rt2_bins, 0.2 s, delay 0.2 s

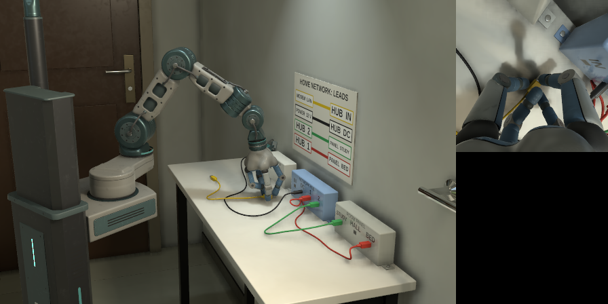R 461 -287 20, 13 -10 -99, -62 -79 0, 23, tips 0 -20 157, 30 0 157, 0 22 159, 12 0 137. Base. Camera -939 -1351 666, 72 63 -28, 66 -75 0

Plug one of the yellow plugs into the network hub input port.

0 128 128 128 128 128 128 230 128 128 128 128 128 128 128 128 128 128 128 128 128 128 128
